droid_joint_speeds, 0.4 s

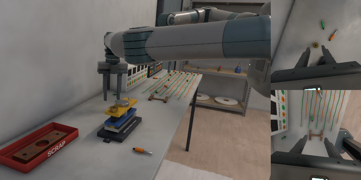R joints 115 67 -117 123 -84 81 -27, 482 -374 967, 0 0 -100, -99 16 0, 72. L joints 81 -2 -87 62 81 -89 3, 675 -97 867, 0 1 -100, -87 -49 0, 49. Torso joints 689. Base. Camera 381 786 1194, 20 -94 -29, -97 -22 6

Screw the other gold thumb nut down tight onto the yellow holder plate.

[0.03, 0.00, 0.03, -0.01, 0.04, 0.04, -0.01, 0.44, -0.04, -0.02, -0.02, -0.05, -0.03, 0.03, -0.03, 0.66, -0.021, 0.000, 0.000, 0.000]
